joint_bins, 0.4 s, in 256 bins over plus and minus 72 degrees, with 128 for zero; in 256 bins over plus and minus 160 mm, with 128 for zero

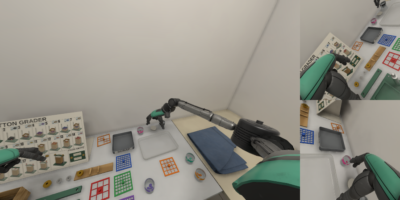R joints 57 55 -59 79 90 -55 -34, 565 -278 134, -1 0 -100, 69 72 0, 96, tips 17 -10 124, 22 105 125, 5 98 126, -10 40 66, -21 39 59. L joints 114 92 -113 131 81 -52 12, 403 269 251, 1 0 -100, -87 49 -1, 96, tips 15 12 123, 24 -105 124, 6 -106 125, -10 -40 66, -22 -39 60. Torso joints 333. Base. Camera 105 -36 617, 80 -35 -48, -39 -92 2

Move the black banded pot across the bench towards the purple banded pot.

128 128 128 126 127 129 129 233 127 135 128 128 120 128 128 121 127 128 128 128 128 128 128 128 128 128 128 128 128 128 255 128 128 128 128 128 128 128 128 128 128 128 128 128 128 128 128 128 128 128
